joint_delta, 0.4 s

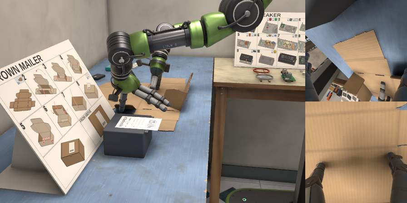R joints -17 15 68 38 -66 93, 570 -19 813, 18 -1 -98, -1 -100 1, 126, tips 0 -82 142, 12 78 144, -12 83 142. L joints 10 30 50 30 -81 140, 564 240 846, -49 -15 -86, 74 -58 -33, 126, tips 0 108 122, 12 -101 129, -12 -101 129. Torso joints 722. Base. Camera 431 1221 1252, 10 -93 -35, -99 -11 -1

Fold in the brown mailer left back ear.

R497503481494507496500t500503501i500500500m500494503 L475483558481479541500t500497502i500498499m500498499 B500500500
